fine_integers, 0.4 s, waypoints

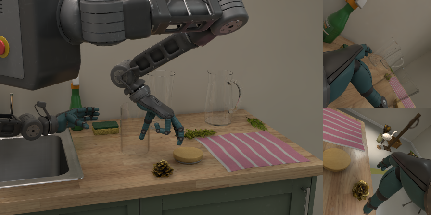R 354 -200 122, 0 0 -100, 31 -95 -1, 96, tips 15 -12 123, 23 106 124, 6 106 125, -10 41 69. L 405 93 113, 47 -88 -9, -88 -47 0, 96, tips 15 36 106, 21 -130 107, 4 -131 108, -13 -131 104. Base. Camera -780 -899 631, 81 50 -30, 53 -85 1
35387,-20044,12235,-30983,-4887,62,9600,1503,-1229,12298,2322,10553,12429,588,10633,12533,-1037,4090,6893,40521,9251,11278,16399,-9889,15037,9600,1477,3638,10600,2102,-12972,10715,381,-13058,10844,-1274,-13084,10432,0,0,0

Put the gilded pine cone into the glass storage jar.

35575,-19957,11405,-30983,-4887,63,9127,1502,-830,12398,2322,10194,12549,588,10233,12533,-1065,3990,6629,41040,8145,11077,16398,-9890,15038,9600,1477,3138,11100,2098,-12284,11325,381,-12334,11361,-1270,-12474,10926,10,0,0
